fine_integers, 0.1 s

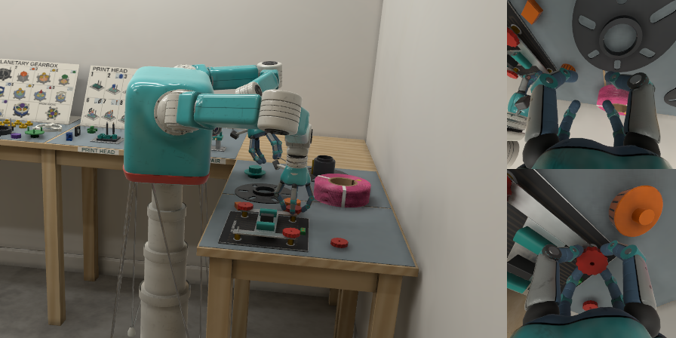R 366 -250 908, 1 0 -100, 97 -24 1, 39, tips 0 -25 122, 26 0 122, 0 28 122, -26 0 122. L 320 -28 993, 32 -34 -89, -35 83 -44, 55, tips 0 34 123, 34 0 123, 0 -35 123, -35 0 123. Base. Camera 35 -1794 1471, 13 95 -28, 99 -11 6
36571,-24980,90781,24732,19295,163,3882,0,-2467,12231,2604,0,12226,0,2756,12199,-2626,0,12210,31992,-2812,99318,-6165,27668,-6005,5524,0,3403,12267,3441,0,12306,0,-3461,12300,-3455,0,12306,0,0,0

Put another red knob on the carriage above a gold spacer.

36650,-24983,90547,24728,19295,149,2433,0,-2067,12031,2004,0,12026,0,2156,11999,-2026,0,12010,32006,-2824,99308,-6168,27673,-6002,5539,0,3371,12263,3418,0,12313,0,-3394,12291,-3465,0,12300,1,2,-4
